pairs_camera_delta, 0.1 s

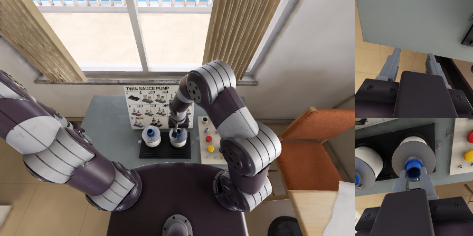R 5 70 775, 0 53 85, 100 0 0, 26. L -465 118 690, 1 53 85, 100 -2 0, 54. Base. Head 0 58. Camera 863, 0 -53 -85

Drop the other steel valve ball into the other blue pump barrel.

R: position x=+0 y=+0 z=+0 rotation rx=+0.1 ry=+0.0 rz=+0.1 | L: position x=+0 y=+0 z=+0 | base forward=+0 left=+0 turn_left=+0.0
